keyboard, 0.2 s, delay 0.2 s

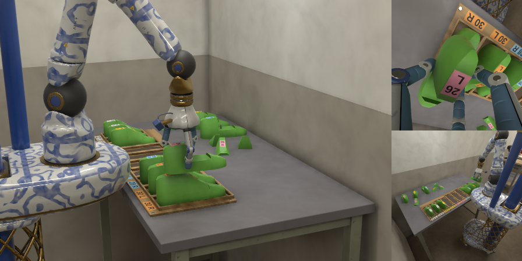R -44 469 1398, -1 100 6, -34 -6 94, 40, tips 0 -44 148, 16 12 146, -14 14 146. Base. Camera 1456, 0 27 96, 100 2 0

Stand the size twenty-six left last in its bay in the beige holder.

> x15
